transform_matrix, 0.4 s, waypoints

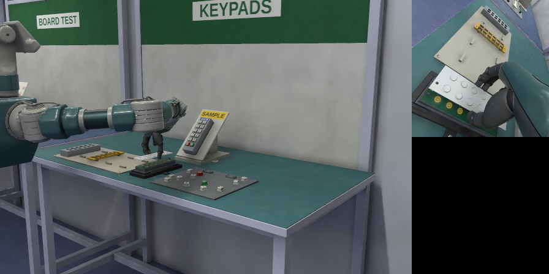R 530 -183 890, 0 3 -100, 1 100 3, 46, tips 15 14 124, 24 75 125, 6 75 125, -10 42 56, -22 42 51. Base. Camera -647 -1428 1300, 76 63 -20, 64 -77 0
matrix: -1.000 0.009 0.001 0.530 0.009 1.000 0.028 -0.183 -0.001 0.028 -1.000 0.890; gripper: 0.046; thumb: 0.015 0.014 0.124; index: 0.024 0.075 0.125; middle: 0.006 0.075 0.125; ring: -0.010 0.042 0.056; little: -0.022 0.042 0.051
base: 0.000 0.000 0.000

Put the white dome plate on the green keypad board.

matrix: -1.000 0.007 -0.007 0.530 0.007 1.000 0.018 -0.196 0.007 0.018 -1.000 0.878; gripper: 0.031; thumb: 0.015 0.024 0.124; index: 0.024 0.072 0.126; middle: 0.006 0.073 0.125; ring: -0.011 0.042 0.056
base: 0.000 -0.001 0.001
